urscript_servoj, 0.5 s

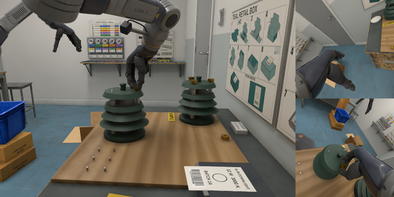R joints 57 52 -80 69 88 -78 -83, 475 -239 188, -1 -1 -100, 5 100 -1, 17, tips 17 32 124, 23 62 125, 7 65 125, -10 40 61, -21 40 55. L joints 18 9 0 119 11 -92 -14, 435 273 289, 0 0 -100, -100 0 0, 96, tips 15 12 123, 21 -106 124, 4 -106 125, -13 -107 122, -28 -104 102. Torso joints 757. Base. Camera 67 -813 321, 60 76 -25, 79 -62 0
servoj([1.0013, 0.9135, -1.3967, 1.2028, 1.5370, -1.3654, -1.4415]) # right
rq_move(210) # right
set_thumb([0.017, 0.032, 0.124]) # right
set_index([0.023, 0.062, 0.125]) # right
set_middle([0.007, 0.065, 0.125]) # right
set_ring([-0.010, 0.040, 0.061]) # right
set_little([-0.021, 0.040, 0.055]) # right
servoj([0.3098, 0.1564, 0.0079, 2.0707, 0.1884, -1.6055, -0.2508]) # left
rq_move(0) # left
set_thumb([0.015, 0.012, 0.123]) # left
set_index([0.021, -0.106, 0.124]) # left
set_middle([0.004, -0.106, 0.125]) # left
set_ring([-0.013, -0.107, 0.122]) # left
set_little([-0.028, -0.104, 0.102]) # left
set_torso([0.757])
set_base([0.000, 0.000, 0.0000])

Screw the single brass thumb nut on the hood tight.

servoj([1.3746, 0.6056, -1.5550, 1.6760, 0.7427, -1.0427, -0.2272]) # right
rq_move(249) # right
set_thumb([0.015, 0.043, 0.121]) # right
set_index([0.023, 0.058, 0.124]) # right
set_middle([0.006, 0.056, 0.122]) # right
set_ring([-0.010, 0.041, 0.057]) # right
set_little([-0.021, 0.040, 0.053]) # right
servoj([0.3085, 0.1564, 0.0068, 2.0674, 0.1864, -1.6023, -0.2500]) # left
set_base([0.000, 0.000, -0.0002])
